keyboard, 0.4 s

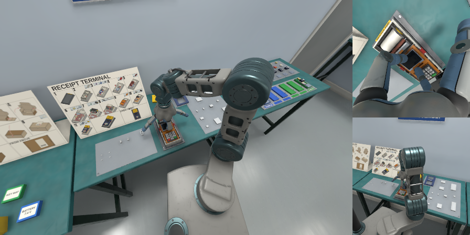R -54 571 377, 0 100 0, 38 0 -92, 32, tips 0 -26 157, 124 0 138, 0 26 157, -124 0 138. Base. Camera 636, 0 81 59, 100 0 0

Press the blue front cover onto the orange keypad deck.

> r1 z4 thumb 0 -3 1 index -1 0 1 middle 0 4 1 ring 1 0 1
